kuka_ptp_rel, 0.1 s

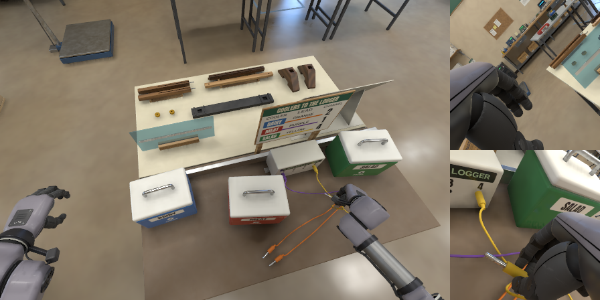R joints -29 39 107 2 -59 74, 329 -508 869, 0 6 -100, 66 -75 -5, 8, tips 15 36 124, 22 60 125, 5 58 125, -12 43 56, -28 40 51. L joints -12 46 126 20 -49 20, 490 394 1075, 38 8 -92, -92 17 -36, 40, tips 15 -19 124, 23 -75 126, 5 -74 125, -13 -75 122, -34 -75 110. Torso joints 563. Base. Head -15 60. Camera 224 -17 1659, 48 -13 -87, -26 -97 0

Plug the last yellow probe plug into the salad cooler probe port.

R: PTP_REL {A1 0.66, A2 0.74, A3 -0.98, A4 0.36, A5 -2.05, A6 3.42}
R: GRIP(0.0)
L: PTP_REL {A1 0.02, A2 0.06, A3 -0.03, A4 0.03, A5 0.03, A6 0.02}
L: GRIP(40.3)
